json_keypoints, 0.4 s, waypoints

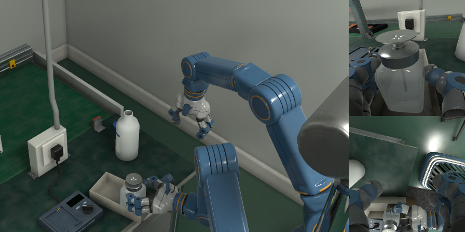R 531 -262 192, 0 0 -100, -99 -17 0, 66, tips 0 -45 115, 15 44 117, -16 44 117. L 525 -42 71, 94 30 -13, 30 -95 -4, 54, tips 0 32 115, 16 -44 117, -15 -46 117. Camera -183 787 1303, 45 -61 -65, -76 -65 8
{"right": {"points": [531.2, -261.5, 312.4, 573.5, -254.6, 192.4, 488.8, -269.1, 192.4], "thumb": [0.0, -44.7, 115.5], "index": [15.2, 43.6, 117.3], "middle": [-15.5, 43.9, 117.1]}, "left": {"points": [411.8, -77.9, 86.9, 536.2, -77.2, 69.6, 514.0, -6.4, 72.3], "thumb": [0.0, 32.2, 115.2], "index": [15.9, -43.6, 117.2], "middle": [-14.9, -45.5, 117.1]}}

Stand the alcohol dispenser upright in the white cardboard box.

{"right": {"points": [531.1, -261.5, 312.6, 573.8, -254.6, 192.6, 488.4, -269.1, 192.6], "thumb": [0.0, -45.6, 115.5], "index": [15.3, 43.9, 117.3], "middle": [-15.6, 43.7, 117.1]}, "left": {"points": [412.1, -77.9, 86.4, 539.1, -85.4, 68.9, 511.8, 1.7, 72.1], "thumb": [0.0, 49.5, 116.3], "index": [15.0, -48.7, 117.3], "middle": [-15.7, -48.7, 117.2]}}
